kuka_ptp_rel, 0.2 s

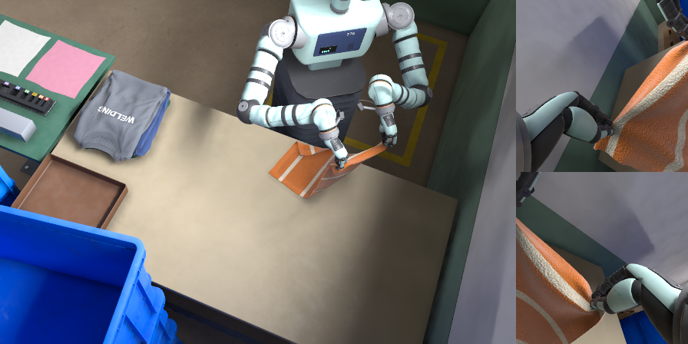R joints 59 44 -31 108 74 -100 70, 559 -135 1116, 19 6 -98, 94 27 20, 0, tips 13 32 105, 18 41 105, 3 42 107. L joints 63 18 -35 110 84 -164 135, 508 53 1116, 20 4 -98, -96 -21 -20, 0, tips 13 -32 105, 18 -41 105, 4 -45 105. Torso joints 302. Base. Camera 1325 -672 2671, -45 15 -88, 22 97 5

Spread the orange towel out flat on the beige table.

R: PTP_REL {A1 4.79, A2 0.74, A3 -0.01, A4 0.48, A5 4.15, A6 -6.41, A7 6.88}
L: PTP_REL {A1 6.99, A2 5.52, A3 -1.64, A4 -0.88, A5 5.90, A6 4.64, A7 -0.94}
